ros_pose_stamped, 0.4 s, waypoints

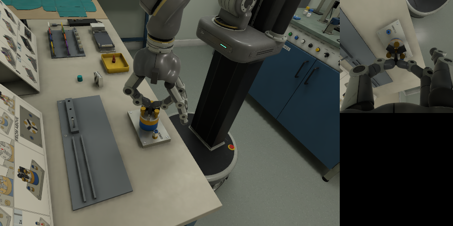R 566 225 957, 0 -1 -100, -79 62 0, 3, tips 0 -15 158, 30 94 177, 0 11 160, -30 96 176. Base. Camera 841 601 1357, -51 -55 -66, -81 56 16
pose: {position: {x: 0.5663, y: 0.2255, z: 0.9571}, orientation: {x: 0.437, y: -0.900, z: 0.004, w: 0.002}}
gripper: {position: 0.0025}
thumb: {thumb_x: 0.0000, thumb_y: -0.0152, thumb_z: 0.1580}
index: {index_x: 0.0303, index_y: 0.0944, index_z: 0.1766}
middle: {middle_x: 0.0000, middle_y: 0.0107, middle_z: 0.1602}
ring: {ring_x: -0.0303, ring_y: 0.0959, ring_z: 0.1762}
base: {forward: 0.0000, left: 0.0000, turn_left: 0.000}

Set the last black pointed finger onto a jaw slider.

pose: {position: {x: 0.5674, y: 0.2271, z: 0.9551}, orientation: {x: 0.434, y: -0.901, z: 0.003, w: 0.002}}
gripper: {position: 0.0000}
thumb: {thumb_x: 0.0000, thumb_y: -0.0089, thumb_z: 0.1546}
middle: {middle_x: 0.0000, middle_y: 0.0011, middle_z: 0.1553}
ring: {ring_x: -0.0303, ring_y: 0.0958, ring_z: 0.1763}
base: {forward: 0.0005, left: 0.0001, turn_left: 0.000}
